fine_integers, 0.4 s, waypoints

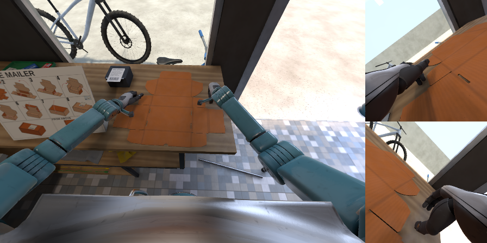R 641 -137 36, 25 -2 -97, 97 -4 25, 40, tips 15 19 124, 21 73 125, 4 76 125. L 595 273 2, 25 -14 -96, -97 0 -25, 0, tips 65 -96 80, 23 -81 105, 5 -84 111. Base. Head 1 57. Camera 124 2 593, 54 1 -84, 2 -100 0
64075,-13702,3634,21208,20385,2545,3991,1522,1950,12414,2105,7300,12525,419,7582,12515,59527,27328,205,-21232,21626,-4305,0,6464,-9561,7988,2310,-8083,10526,476,-8395,11118,0,0,0,246,10011

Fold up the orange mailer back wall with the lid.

63974,-13576,2229,21183,20385,2602,4201,1522,1850,12414,2105,7500,12525,419,7482,12515,59491,27266,-632,-21223,21600,-4307,0,6459,-9558,7998,2317,-8101,10547,473,-8381,11113,27,28,0,246,10011
